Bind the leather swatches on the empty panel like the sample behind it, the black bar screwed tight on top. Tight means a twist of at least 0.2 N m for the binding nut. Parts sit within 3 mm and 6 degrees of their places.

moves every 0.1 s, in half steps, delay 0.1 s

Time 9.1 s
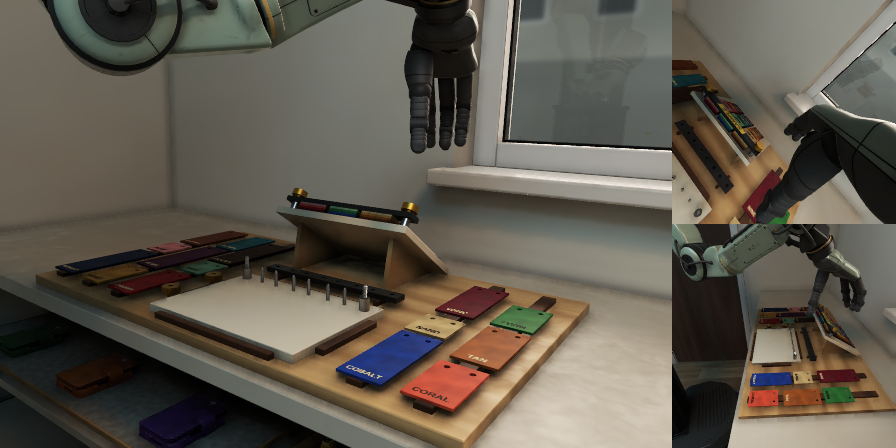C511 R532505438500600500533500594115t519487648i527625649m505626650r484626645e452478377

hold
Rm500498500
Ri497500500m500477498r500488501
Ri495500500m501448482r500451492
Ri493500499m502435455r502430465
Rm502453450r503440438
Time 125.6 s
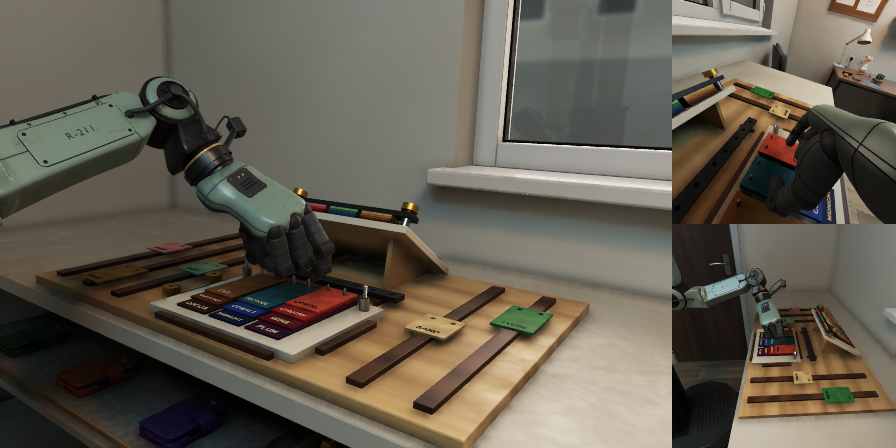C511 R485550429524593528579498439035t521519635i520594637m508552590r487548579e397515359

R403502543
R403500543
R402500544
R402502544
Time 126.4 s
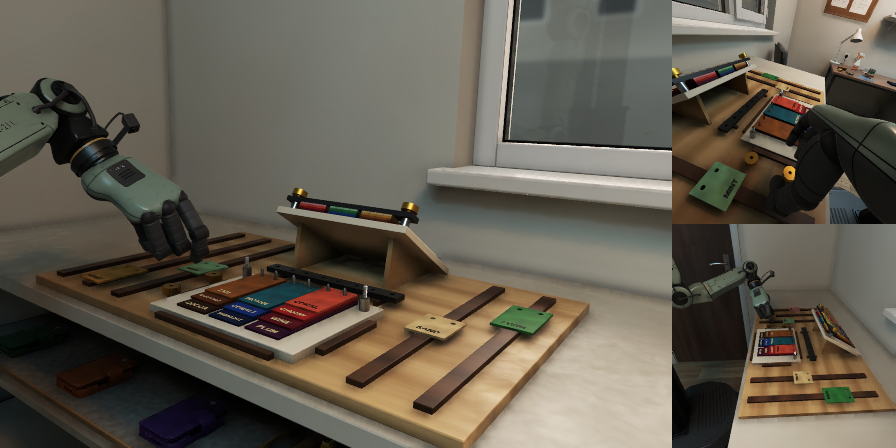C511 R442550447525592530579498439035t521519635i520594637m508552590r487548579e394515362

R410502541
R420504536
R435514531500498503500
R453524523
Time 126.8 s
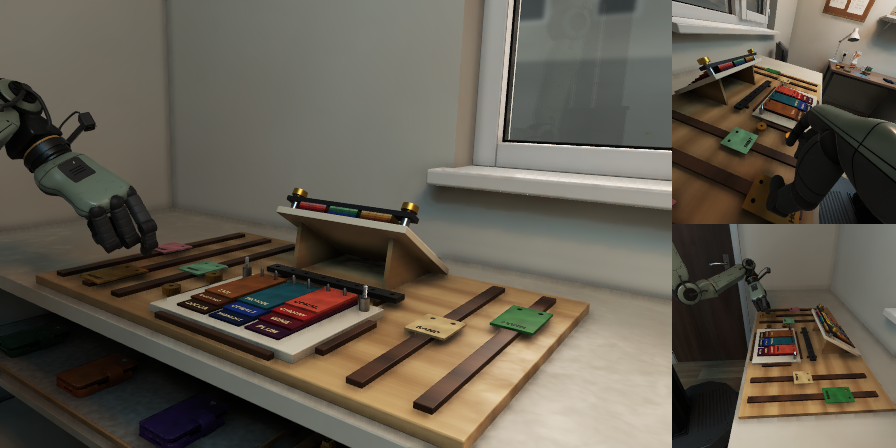C511 R423550456525592530579498439035t521519635i520594637m508552590r487548579e391514370

R474526512
R490524505
R497516503
R500510500
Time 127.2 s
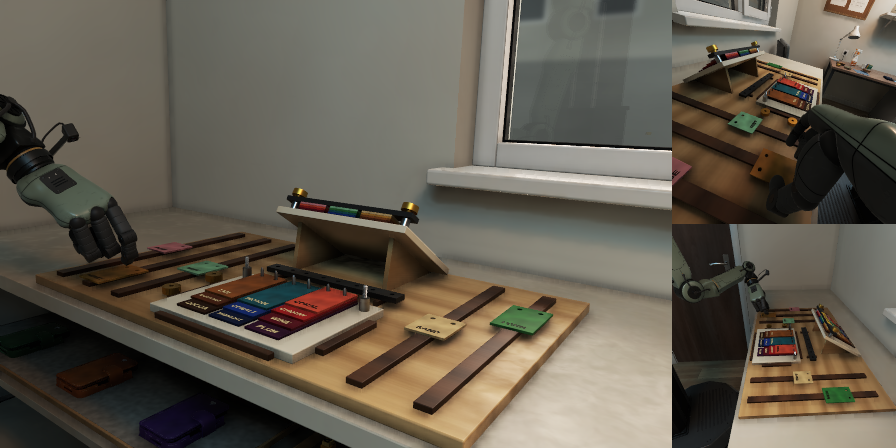C511 R416555459524592530580499440035t521519635i520594637m508552590r487548579e389513373

hold
hold
hold
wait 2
R499512504
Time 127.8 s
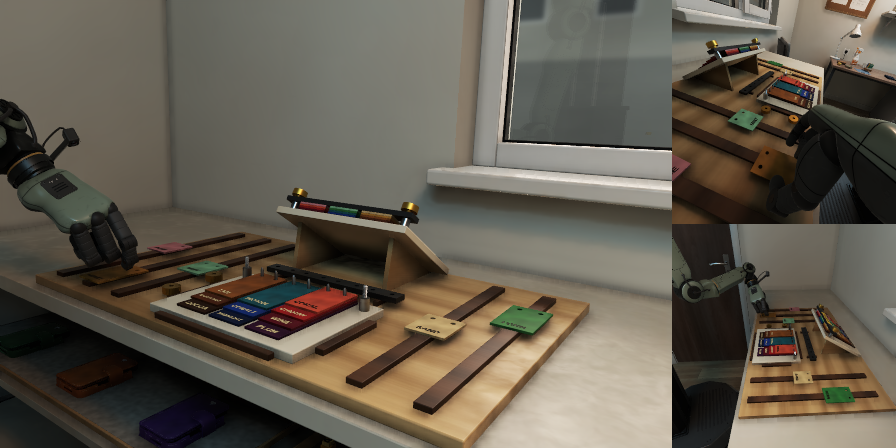C511 R416557459524593530580499440035t521519635i520594637m508552590r487548579e389513373

R499524507500502503500
R500522506
R501514501
R500508500
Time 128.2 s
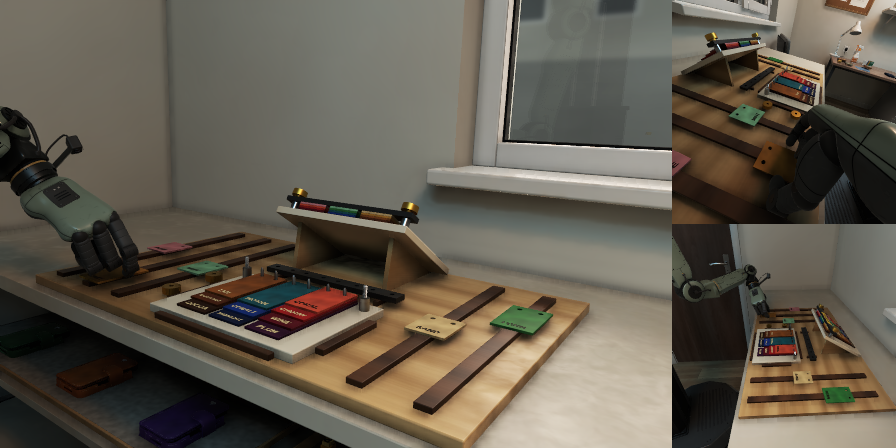C511 R416560460523593530579500439035t521519635i520594637m508552590r487548579e389513374

R500506500
hold
hold
Rt501503496i501498497
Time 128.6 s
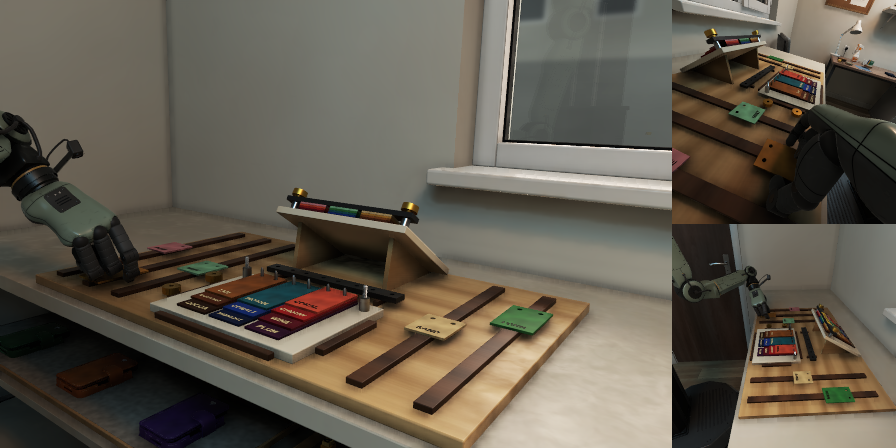C511 R416562460523593530579500439035t521519635i520594637m508552590r487548579e389513374

Rt501506493i501495493
Rt501505494i501495494
Rt500503497i501495497
Rt500499502i500501500
Rt499500503i500498500m500500499r500500499
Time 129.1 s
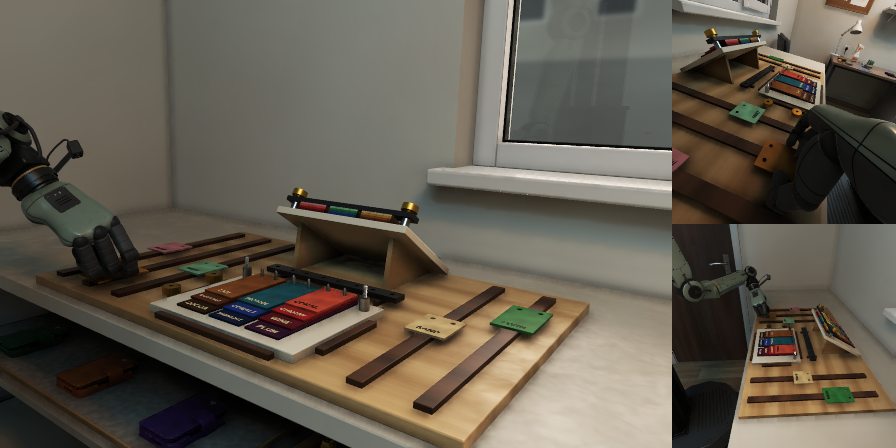C511 R416562460523593530579500439028t522524629i522590631m508552590r487548579e389513374

Rt500502502i501497499m500500496r500500496
Rt500502500i501496499
Rm500500496r500500496
Rt500503497m500500496r500500497
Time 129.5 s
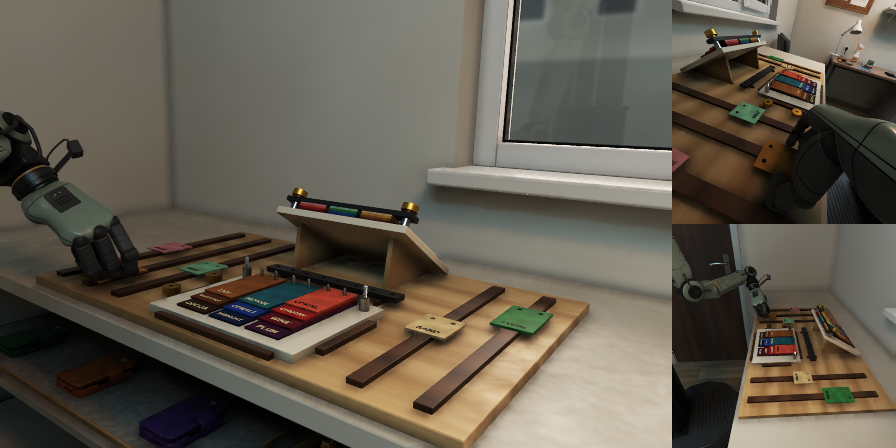C511 R416562460523593530579500439028t522523632i522589631m508552586r487548576e389513374

Rm500500496r500500497
Rm500500496r500500497
R500492500m500500496r500501497
R500482500
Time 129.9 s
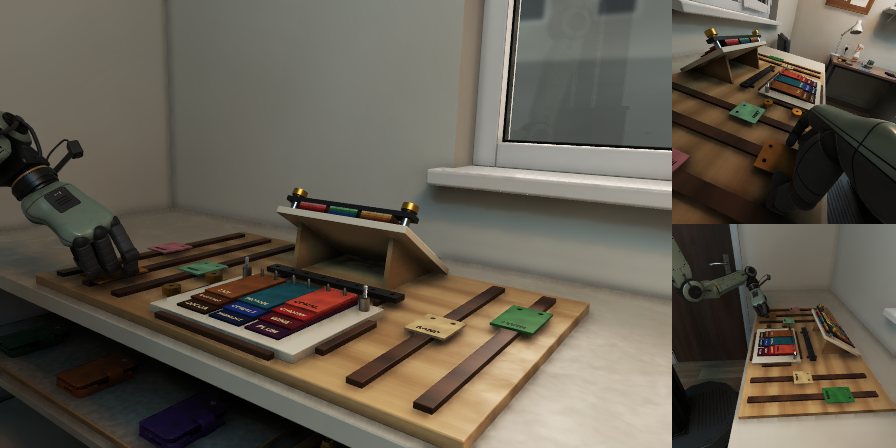C511 R416562460523593530579500439028t522523630i522589631m508553582r487548572e389513374

R501470499i500495498m500501498r500501498
R508460497
R528456490m500501499r499502499
R550458483
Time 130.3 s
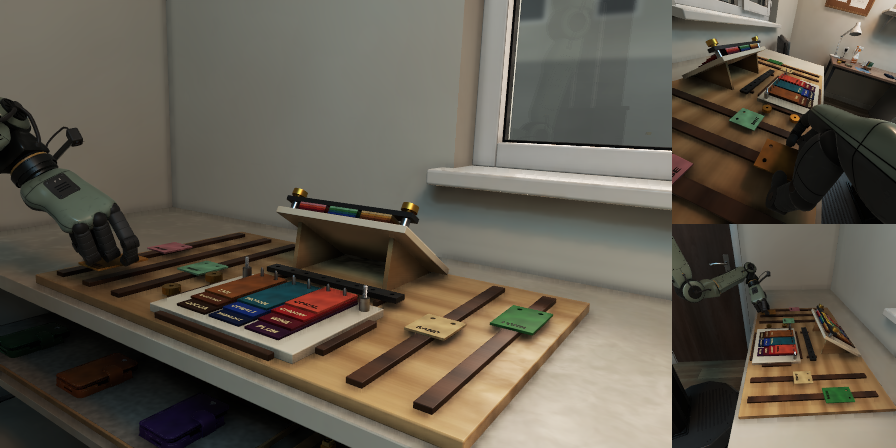C511 R417556460523593530579500439029t522523630i522589631m508553578r487550570e390513374

R574474477
R592492472
R599500467500500497500
R600500468
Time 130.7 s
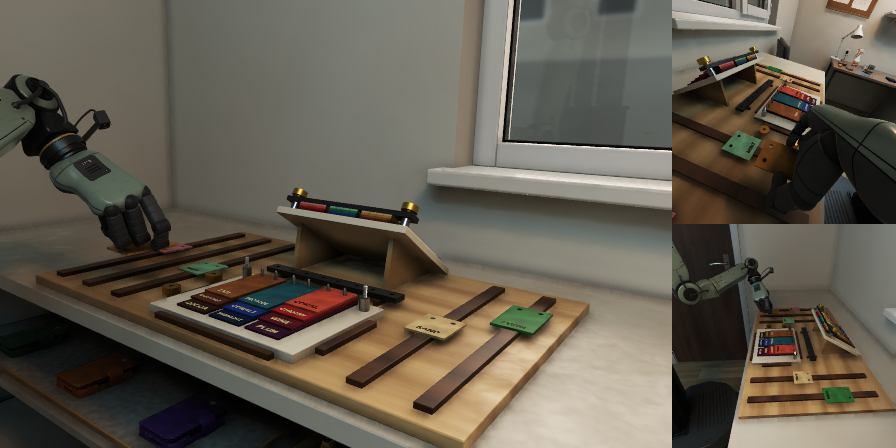C511 R432550455522593530579501439029t522523630i522589631m508554578r486551569e393514369

R597500468
R596500470
R590502470
R582502474
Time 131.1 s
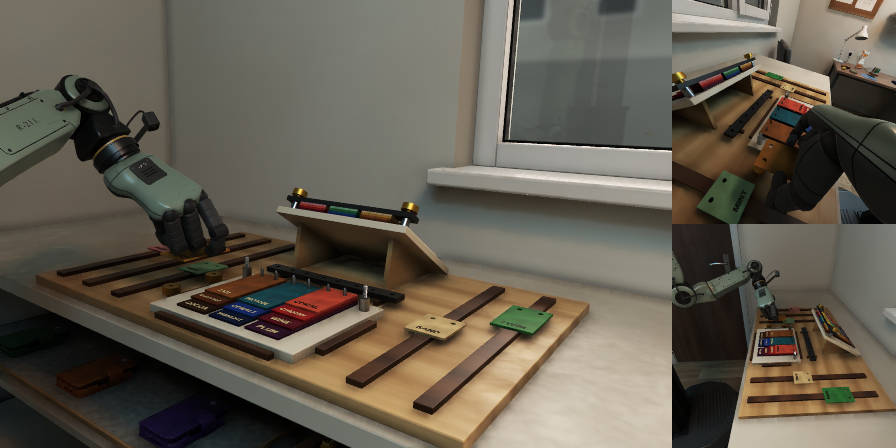C511 R453550448522593530580500439029t522523630i522589631m508554578r486551569e395515364

R570500479
R556500482500500497500
R540502488
R528502493
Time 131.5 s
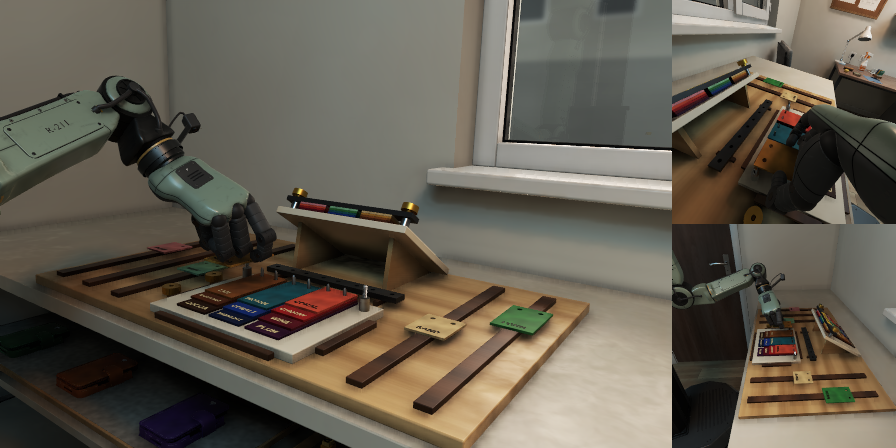C511 R469550443522593530580500440029t522523630i522589631m508554578r486551569e397515363

R515502498
R507504498
hold
hold
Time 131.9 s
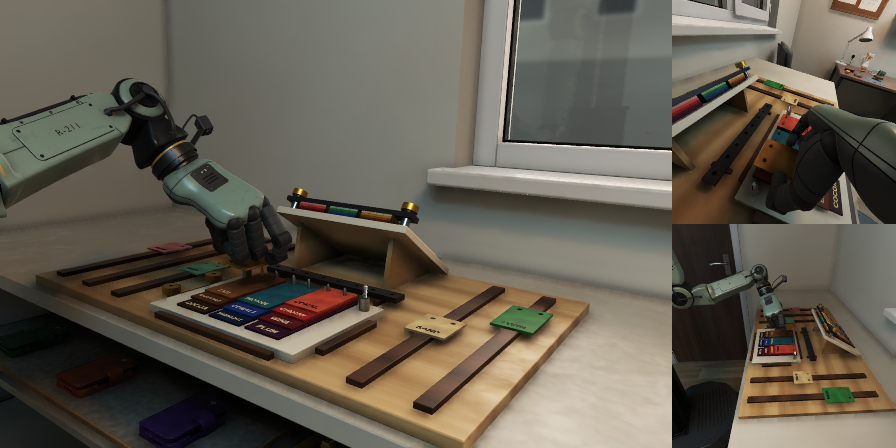C511 R473550442523593530580500439029t522523630i522589631m508554578r486551569e398515364

hold
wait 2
R499508501499502501500
R499518501497502500500
R499518501
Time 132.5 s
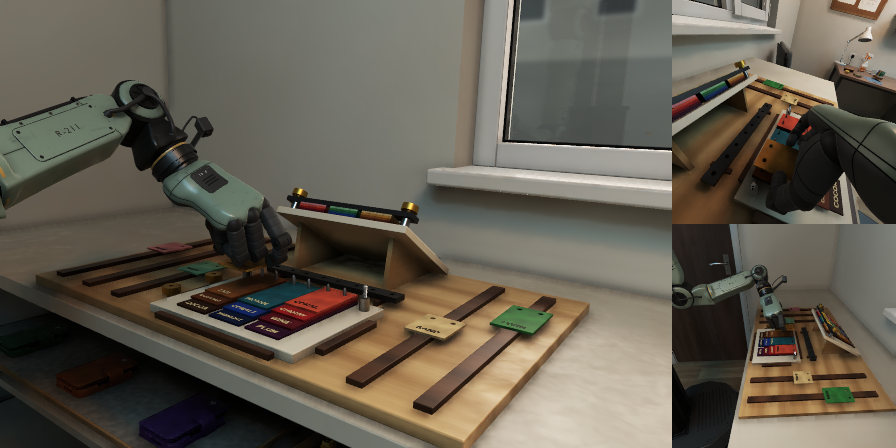C511 R473551442523593529579500439029t522523630i522589631m508554578r486551569e398515364

R499514501
R500512500
R500512500
R500514500
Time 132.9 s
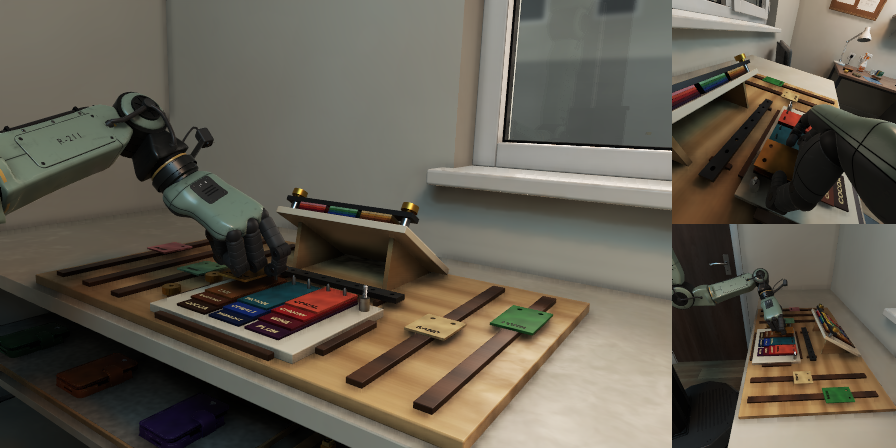C511 R473555442523593528579499439029t522523630i522589631m508554578r486551569e398515364

R500514500
hold
hold
hold
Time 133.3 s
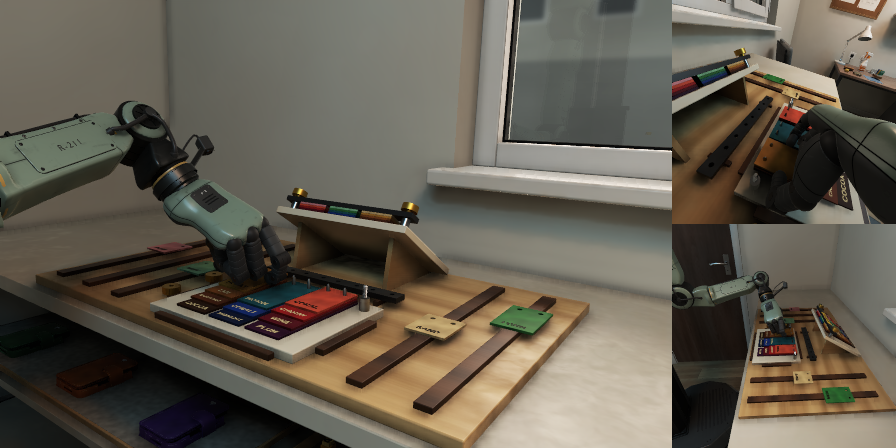C511 R473557442523593528579499439029t522523630i522589631m508554578r486551569e398515364

R500496500t500501500i501497499
R500494500t499500500i500499500
Rt500499501i500501501
R500498500t498499502i499501503
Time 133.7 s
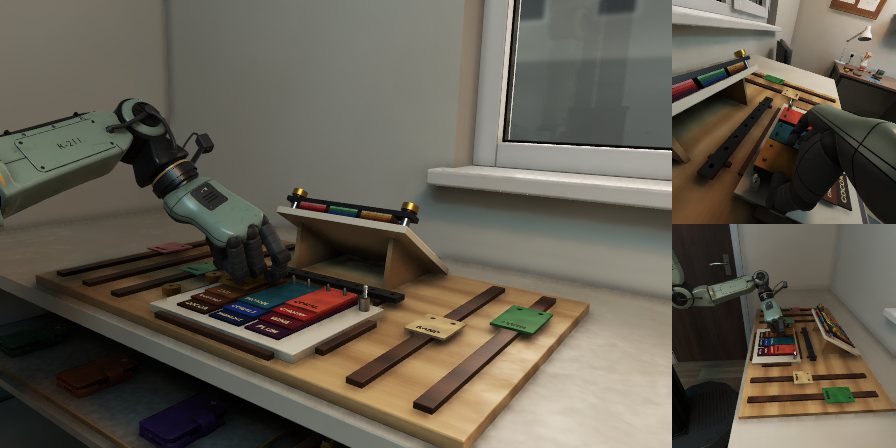C511 R473557442523593528579499439029t522523630i522589631m508554578r486551569e398515364

Rt499498503i499502503
Rm500499505r500498504
R500498500t500498502i500502502m500499508r500499506
R501488499t499498502i499502503m500499509r500499507
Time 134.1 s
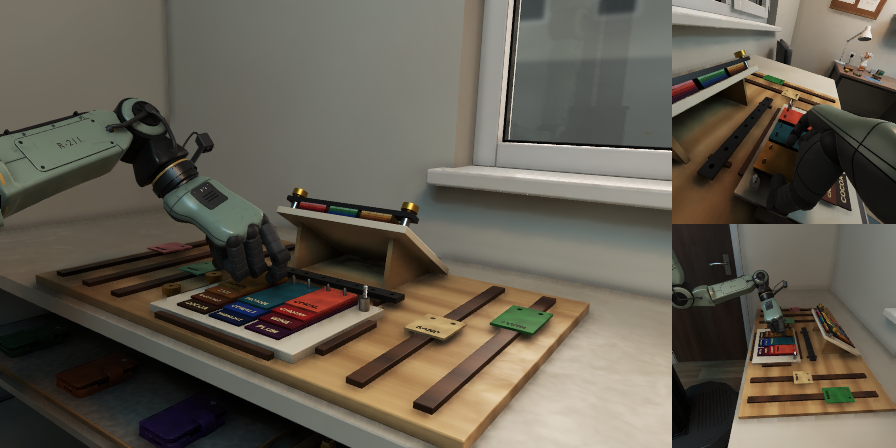C511 R473556442523593528579499439032t521521633i521591634m508553581r486550571e398515364

R504478498t499498502m500500506r501499506
R521472494m500500504
R540470490r500499503
R563482483t501500500
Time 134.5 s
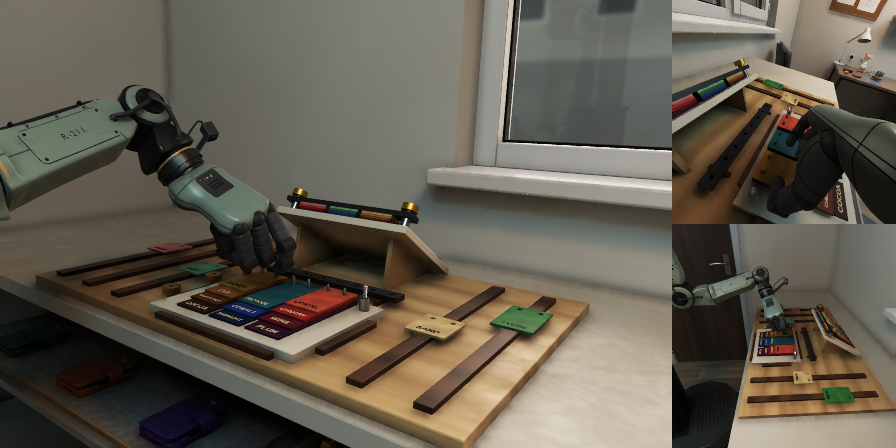C511 R476551441523593528579499439035t520519635i520593637m508552589r487549578e398515364

R582492479t501500500
R596496476
R603500474
R606500474501500499500
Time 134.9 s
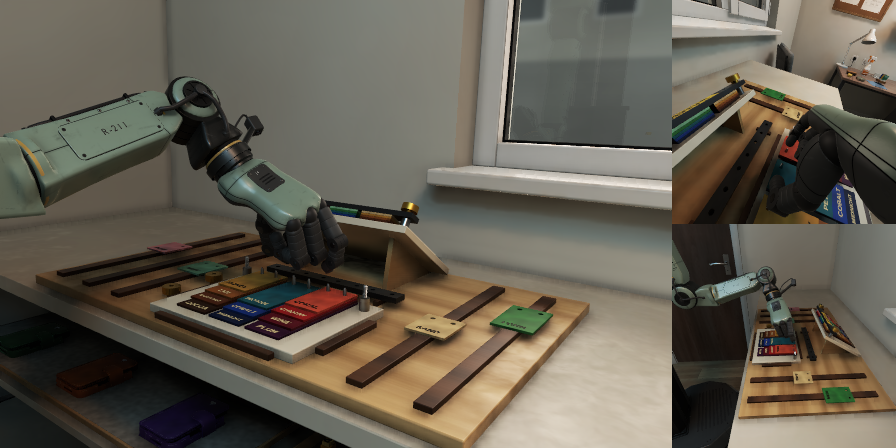C511 R495550437523593528579499439035t521519635i520593637m508552589r486549580e403514368

R606500474
R606498474
R607498472
R607500472
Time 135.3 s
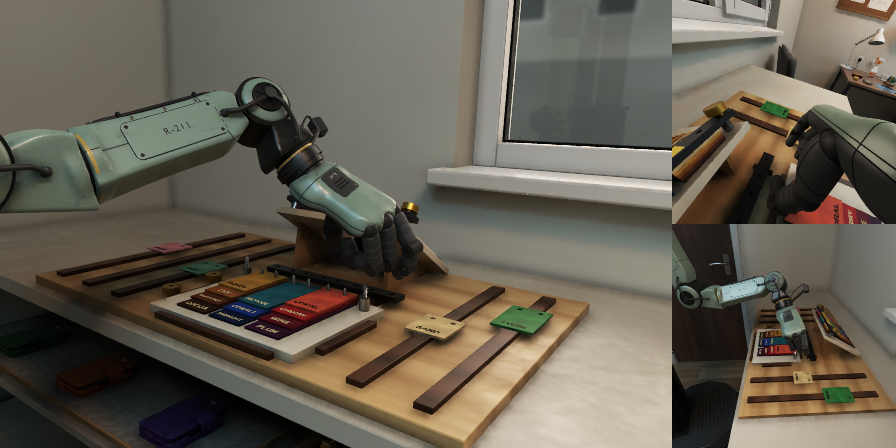C511 R518550431522593529579500439035t521519635i520593637m508552589r486549580e414511372

R605500472
R605500472501500499500
R605500472
R599500475500500497500
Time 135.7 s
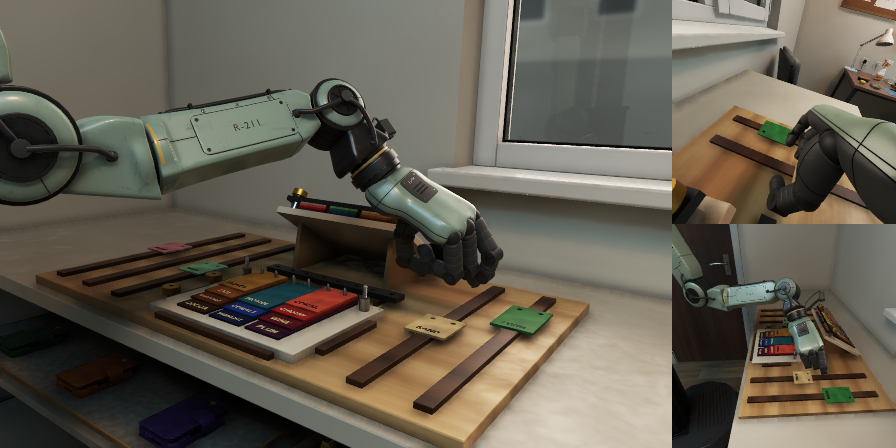C511 R542550425522593530579500439035t521519635i520593637m508552589r486549580e428506376

R588502479
R568510483
R549520487
R528526493
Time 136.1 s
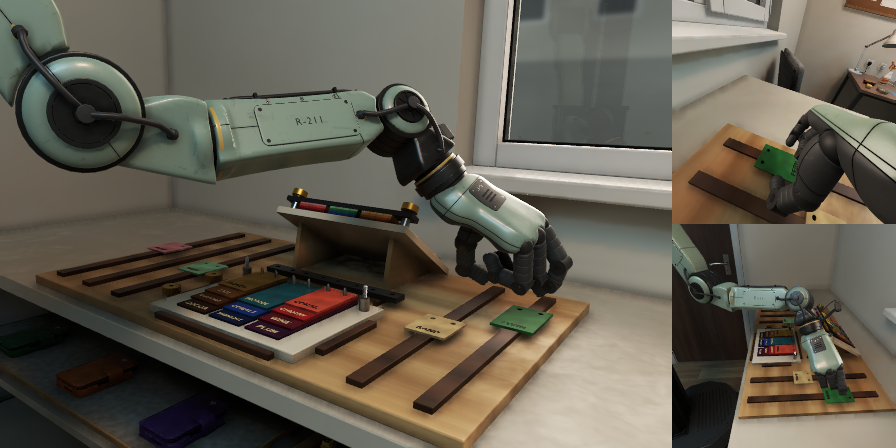C511 R559552420523593529580500439035t521519635i520593637m508552589r486549580e442499379

R511526499
R501520501501500499500
R499510501
hold
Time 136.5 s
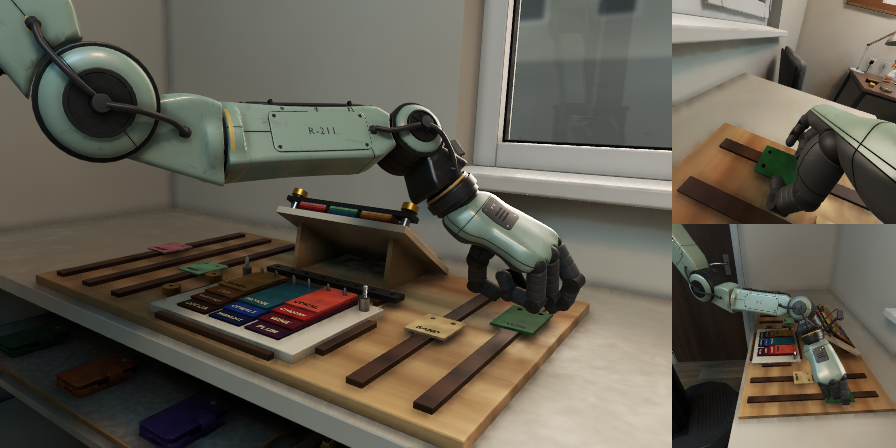C511 R562556420523593530580500439035t521519635i520593637m508552589r486549580e445497379

hold
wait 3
R501512499
R503524497499500501500
R503522497
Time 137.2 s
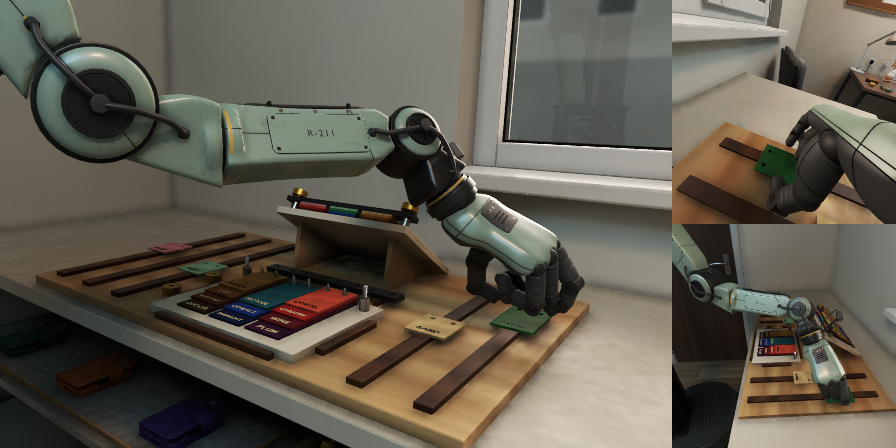C511 R562558420523592530580499440035t521519635i520593637m508552589r486549580e445497379

R503514500
R500510500
R499506499
hold
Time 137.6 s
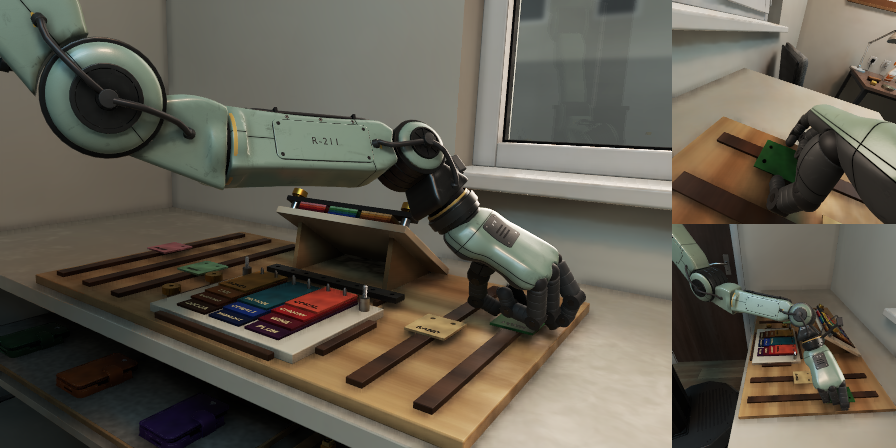C511 R563561419523593529580500439035t521519635i520593637m508552589r486549580e447496380

hold
Rt500502497i500499497
Rt501505494i501496494
Rt501505494i501496494
Rt501504496i501496496
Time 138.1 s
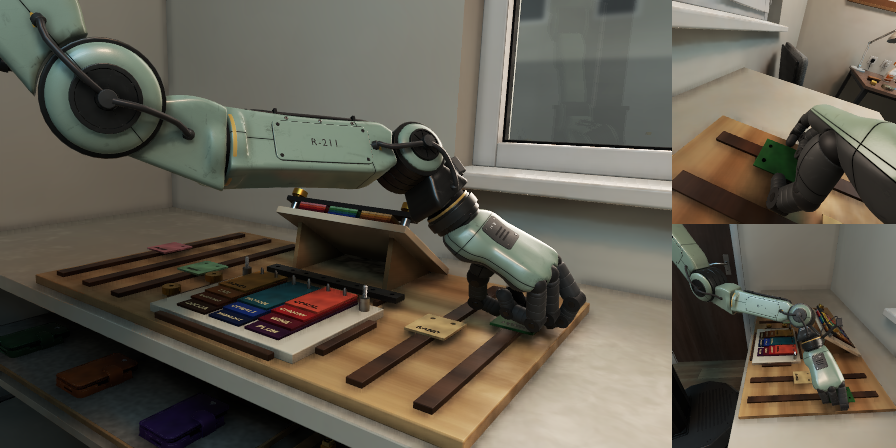C511 R562562419523593529580500439030t521522631i521590632m508552589r486549580e447496380

Ri501497499
Rt499499503i500499500
Rt499501502i500496499m500500497r500500497
Rm500500496
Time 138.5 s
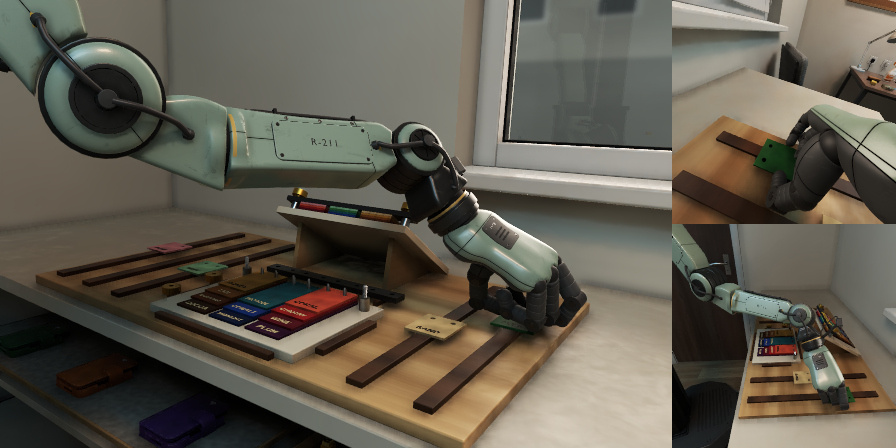C511 R562562419523593529580500439029t521523631i522589631m508552589r486549580e447496380

Rt501504498i501496499r500500496
Rm500500496r500500497
Rm500500496r500500497
Rm500500496r500500497
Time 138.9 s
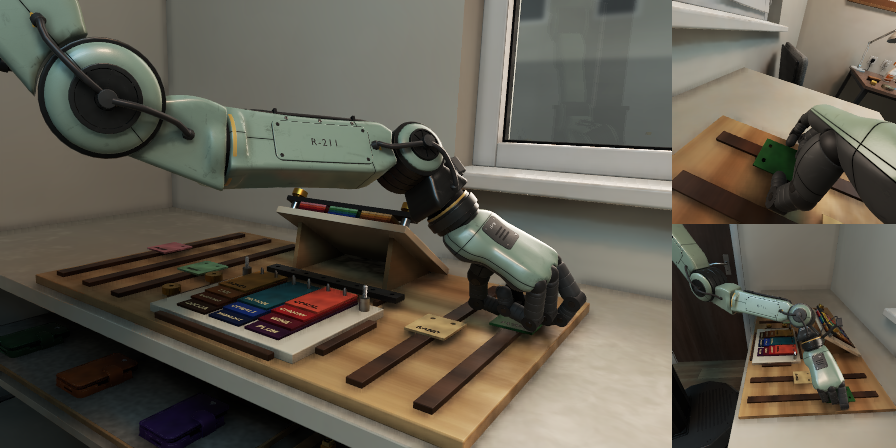C511 R562562419523593529580500439029t522523630i522589631m508553584r486549575e447496380

Rm500500496r500501497
Rm500500496r500501497
R500494500
R499484501m500501498r500501498
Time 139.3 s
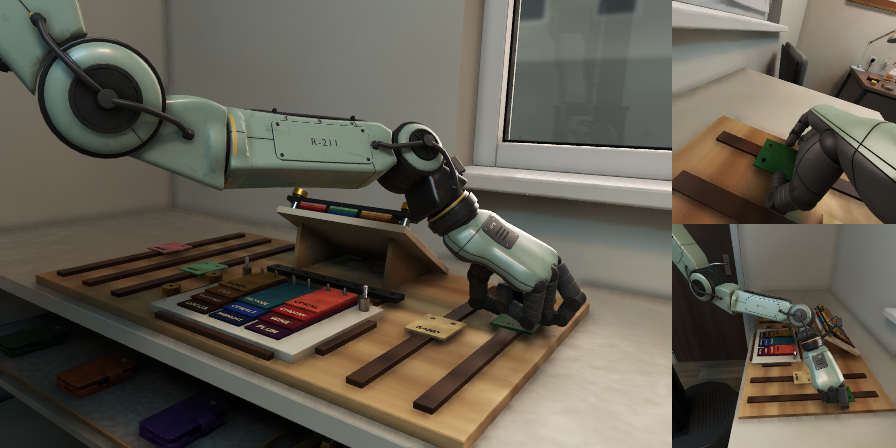C511 R562562419523593529580500439029t522523630i522589631m508553579r486550571e447496380

R497472500
R493462502
R475454504
R452456509
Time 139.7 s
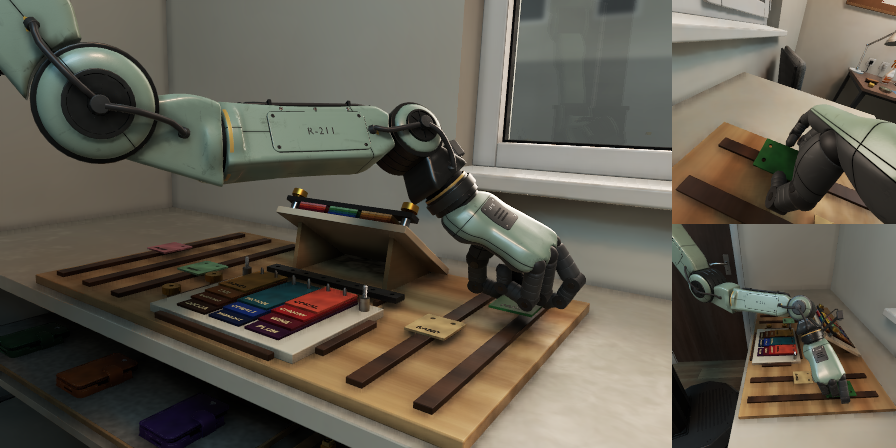C511 R561555419523593529580499439029t522523630i522589631m508554577r486550570e445497379

R427474513
R410490517
R405500517
R403502519
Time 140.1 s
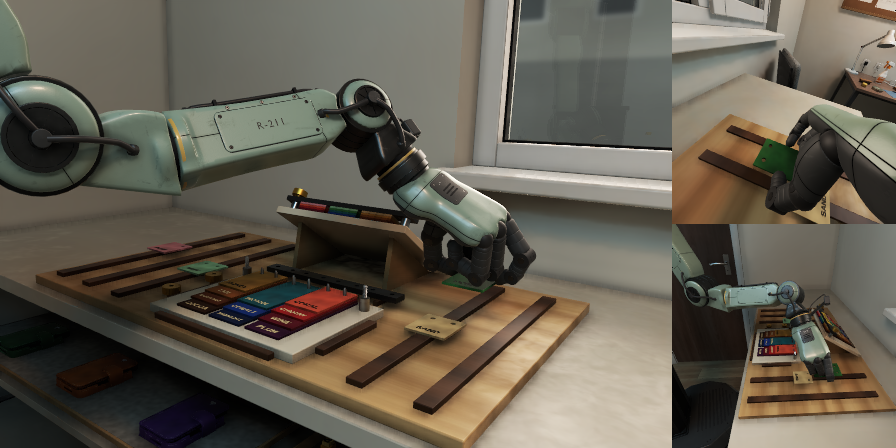C511 R544549422523593529579499439029t522523630i522589631m508554577r486550570e433504377

R402502517
R402502517
R402502517
R402502517
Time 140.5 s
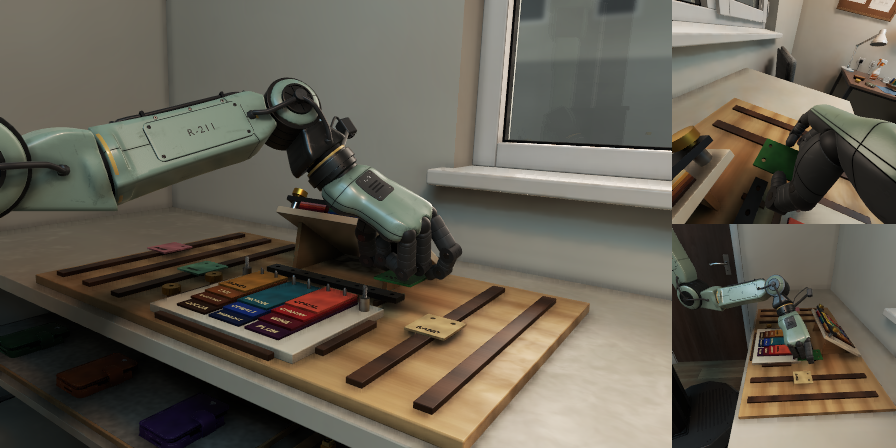C511 R523549426524593529579499439029t522523630i522589631m508554577r486550570e418510372

R403502519
R405502517500500500500
R410502517
R419502514
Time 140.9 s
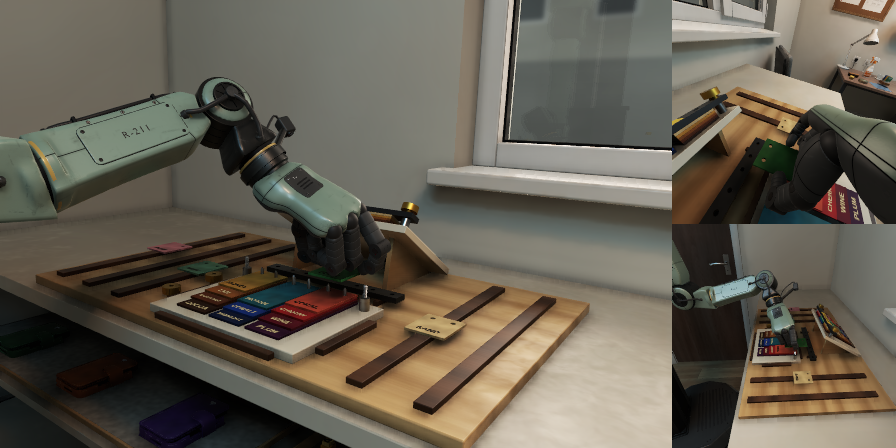C511 R502549430524592529579498439029t522523630i522589631m508554577r486550570e406514366

R433502513
R445504510
R459504507
R473502506
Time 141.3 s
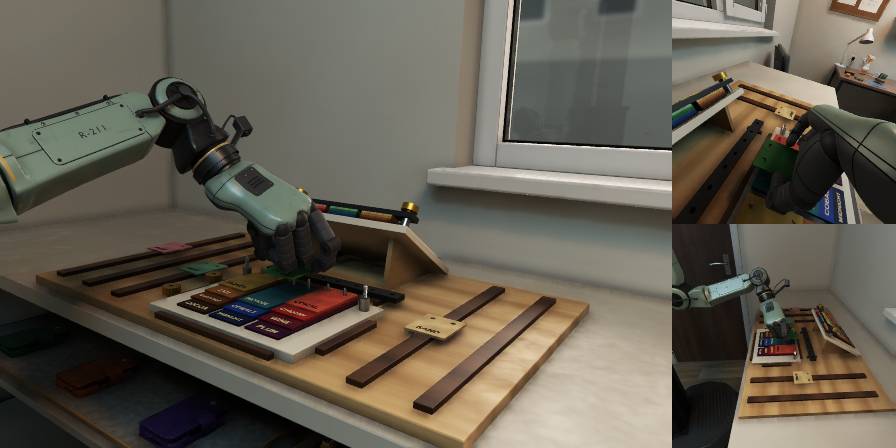C511 R488550432524593529579499439029t522523630i522589631m508554577r486550570e399515362

R486504504
R493504502
hold
hold
